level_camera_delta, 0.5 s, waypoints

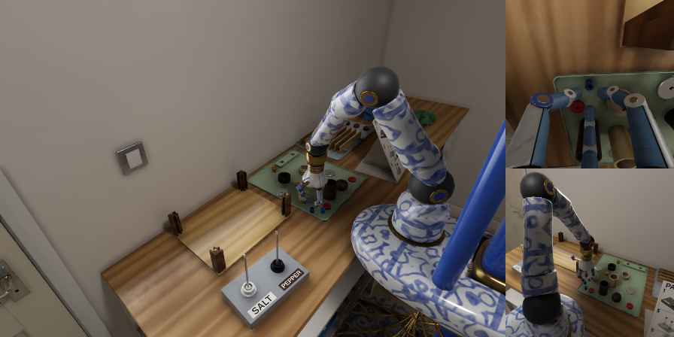R 191 753 864, 1 100 1, -26 0 97, 27, tips 0 -21 146, 18 11 147, -18 10 146. Base. Camera 812, -3 56 83, 100 6 0

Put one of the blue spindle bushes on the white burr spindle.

R499538499500500501501t500500500i500500500m500500501 B500500500
